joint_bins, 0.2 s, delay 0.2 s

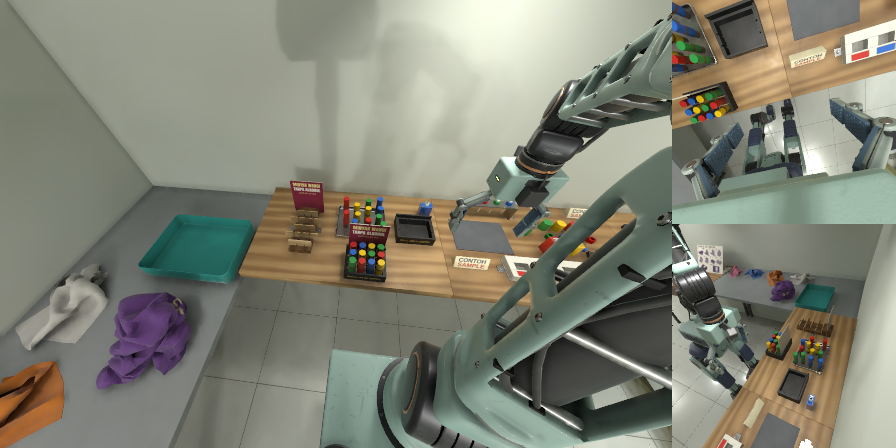R joints 15 4 -12 114 1 62 -27, 375 -170 261, 0 0 -100, 0 -100 0, 138. Torso joints 397. Base. Camera -3 144 680, 65 7 -76, 11 -99 0

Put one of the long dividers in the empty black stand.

121 126 134 130 128 128 130 181 128 128 128 128
